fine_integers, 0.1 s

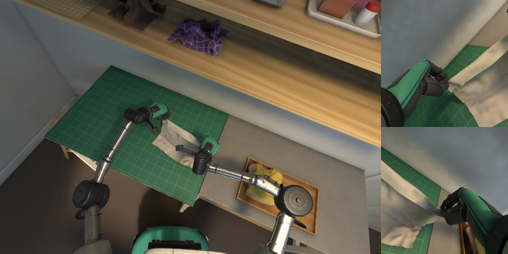R 566 -112 176, 22 -11 -97, 87 -44 24, 0, tips 15 46 121, 20 58 125, 4 55 124, -13 52 122, -27 54 109. L 711 98 177, 18 -18 -97, -71 65 -25, 0, tips 16 -46 122, 22 -57 125, 5 -53 124, -13 -50 121, -27 -52 110. Base. Camera 209 53 1007, 48 -9 -87, 2 -99 12
56571,-11185,17569,24896,15325,1865,0,1514,4572,12087,2016,5811,12452,392,5461,12390,-1264,5204,12178,-2726,5413,10928,71068,9840,17656,-12143,27725,-3642,0,1640,-4581,12220,2204,-5690,12522,468,-5296,12449,-1270,-4977,12143,-2742,-5180,10958,0,0,0

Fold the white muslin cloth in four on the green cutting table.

57653,-11906,16149,24809,15259,2060,0,1777,6056,11393,1977,4518,11952,459,5093,12258,-1265,5200,12180,-2731,5408,10929,72258,9042,16396,-12073,27602,-3847,0,1764,-6260,11376,2061,-4381,11996,422,-4794,12244,-1270,-4971,12144,-2742,-5175,10959,2,-3,-1
